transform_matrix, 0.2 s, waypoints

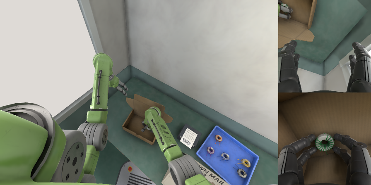R 426 25 799, 6 2 -100, 44 90 4, 43, tips 18 -29 146, 18 29 147, -18 29 146, -18 -29 146. L 488 285 1088, 13 1 -99, -13 99 -1, 126, tips 19 74 147, 18 -74 147, -18 -74 147, -18 74 147. Base. Camera 103 21 1669, 57 16 -81, 26 -96 0
right matrix: -0.894 0.443 0.063 0.426 0.445 0.895 0.018 0.025 -0.048 0.044 -0.998 0.799; gripper: 0.043; thumb: 0.018 -0.029 0.146; index: 0.018 0.029 0.147; middle: -0.018 0.029 0.146; ring: -0.018 -0.029 0.146
left matrix: -0.983 -0.127 0.132 0.488 -0.127 0.992 0.007 0.285 -0.132 -0.010 -0.991 1.088; gripper: 0.126; thumb: 0.019 0.074 0.147; index: 0.018 -0.074 0.147; middle: -0.018 -0.074 0.147; ring: -0.018 0.074 0.147
base: 0.000 0.000 0.000

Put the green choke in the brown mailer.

right matrix: -0.886 0.459 0.065 0.420 0.460 0.888 0.008 0.015 -0.054 0.037 -0.998 0.793; gripper: 0.051; thumb: 0.018 -0.037 0.148; middle: -0.018 0.030 0.146; ring: -0.018 -0.030 0.146
left matrix: -0.983 -0.127 0.131 0.488 -0.127 0.992 0.008 0.286 -0.131 -0.009 -0.991 1.088; thumb: 0.019 0.073 0.147
